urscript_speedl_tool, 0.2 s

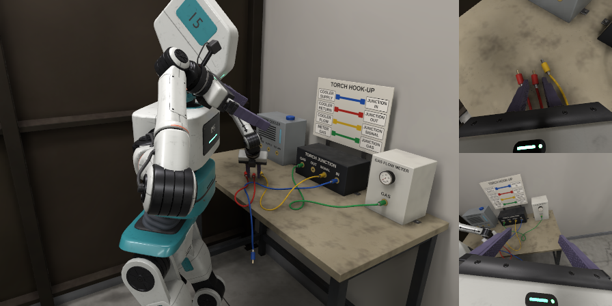R 63 185 873, 73 50 47, 37 29 -88, 128. L 125 631 1506, 9 84 53, 99 0 -17, 36. Base. Camera 1470, 0 33 95, 100 -1 0

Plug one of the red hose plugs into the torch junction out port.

speedl(in_tool([0.000, 0.000, 0.000, 0.00, 0.00, 0.00]), a=5) # right
rq_move(0) # right
speedl(in_tool([0.023, -0.010, 0.015, -0.01, 0.02, 0.03]), a=5) # left
rq_move(200) # left
set_base([0.000, 0.000, 0.00])
